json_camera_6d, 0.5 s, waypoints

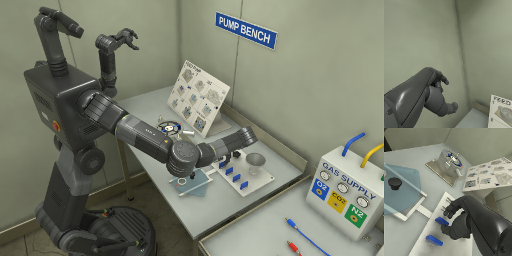R 142 146 1250, 0 81 59, -57 -49 67, 21, tips 15 29 125, 23 65 125, 6 65 125, -10 41 66, -21 39 60. L -287 -442 1420, 51 19 84, 14 95 -30, 34, tips 15 -13 124, 15 -81 126, 6 -43 74, -10 -41 66, -21 -39 60. Base. Camera 910, 0 -81 -59
{"right": {"position": [0.142, 0.146, 1.250], "rotation": [-0.825, 0.335, -0.455, -0.565, -0.486, 0.666], "gripper": 0.021, "thumb": [0.015, 0.029, 0.125], "index": [0.023, 0.065, 0.125], "middle": [0.006, 0.065, 0.125], "ring": [-0.010, 0.041, 0.066], "little": [-0.021, 0.039, 0.060]}, "left": {"position": [-0.287, -0.442, 1.420], "rotation": [0.847, -0.267, -0.461, 0.137, 0.945, -0.296], "gripper": 0.034, "thumb": [0.015, -0.013, 0.124], "index": [0.015, -0.081, 0.126], "middle": [0.006, -0.043, 0.074], "ring": [-0.010, -0.041, 0.066], "little": [-0.021, -0.039, 0.060]}, "base": [0.000, 0.000, 0.000]}

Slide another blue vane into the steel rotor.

{"right": {"position": [0.141, 0.158, 1.259], "rotation": [-0.844, 0.317, -0.433, -0.537, -0.498, 0.681], "gripper": 0.000, "thumb": [0.015, 0.039, 0.125], "index": [0.024, 0.054, 0.125], "middle": [0.006, 0.055, 0.125], "ring": [-0.010, 0.041, 0.066], "little": [-0.022, 0.039, 0.060]}, "left": {"position": [-0.288, -0.442, 1.420], "rotation": [0.846, -0.267, -0.461, 0.137, 0.945, -0.296], "gripper": 0.033, "thumb": [0.015, -0.013, 0.124], "index": [0.015, -0.081, 0.125], "middle": [0.006, -0.043, 0.074], "ring": [-0.010, -0.041, 0.066], "little": [-0.021, -0.039, 0.059]}, "base": [0.000, 0.000, 0.000]}
